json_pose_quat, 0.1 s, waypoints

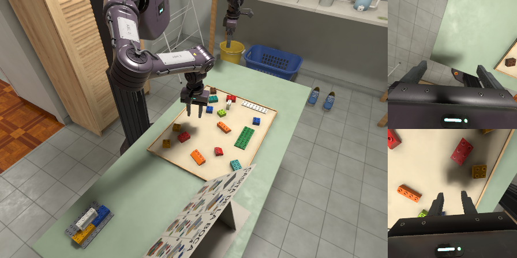R 325 -239 86, 0 0 -100, -100 -1 0, 38. L 403 280 177, 0 0 -100, 0 -100 0, 110. Base. Camera 478 -962 795, -14 66 -74, 97 22 1
{"right": {"position": [0.325, -0.239, 0.086], "rotation": [0.001, 0.712, -0.702, 0.001], "gripper": 0.038}, "left": {"position": [0.403, 0.280, 0.177], "rotation": [0.000, 1.000, 0.000, -0.001], "gripper": 0.110}, "base": [0.000, 0.000, 0.000]}

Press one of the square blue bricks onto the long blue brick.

{"right": {"position": [0.346, -0.190, 0.083], "rotation": [0.001, 0.721, -0.693, 0.000]}, "left": {"position": [0.403, 0.279, 0.178], "rotation": [0.001, 1.000, 0.000, -0.001]}}
